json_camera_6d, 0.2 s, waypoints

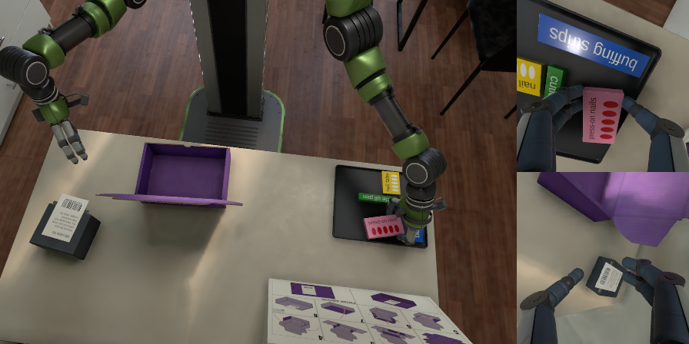R -451 -51 959, 31 86 41, 34 31 -89, 55, tips 0 -36 145, 12 35 147, -12 36 147. L 379 141 1039, -2 39 92, 13 91 -38, 51, tips 0 34 145, 12 -34 146, -12 -34 147. Base. Camera 1034, 2 -39 -92
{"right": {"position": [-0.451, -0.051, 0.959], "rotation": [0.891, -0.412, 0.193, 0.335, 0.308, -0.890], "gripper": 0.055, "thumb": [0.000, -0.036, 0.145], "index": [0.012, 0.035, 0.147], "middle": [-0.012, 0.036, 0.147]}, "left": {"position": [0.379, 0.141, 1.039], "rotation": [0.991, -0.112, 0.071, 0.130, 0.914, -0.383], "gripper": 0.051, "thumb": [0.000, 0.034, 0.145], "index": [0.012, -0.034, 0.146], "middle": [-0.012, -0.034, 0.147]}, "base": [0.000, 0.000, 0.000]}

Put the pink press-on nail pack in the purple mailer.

{"right": {"position": [-0.451, -0.051, 0.959], "rotation": [0.891, -0.412, 0.192, 0.335, 0.308, -0.891], "gripper": 0.055, "thumb": [0.000, -0.037, 0.145], "index": [0.012, 0.035, 0.147], "middle": [-0.012, 0.036, 0.147]}, "left": {"position": [0.379, 0.129, 1.012], "rotation": [0.991, -0.111, 0.071, 0.130, 0.915, -0.383], "gripper": 0.036, "thumb": [0.000, 0.027, 0.144], "index": [0.012, -0.027, 0.145], "middle": [-0.012, -0.027, 0.146]}, "base": [0.000, 0.000, 0.000]}
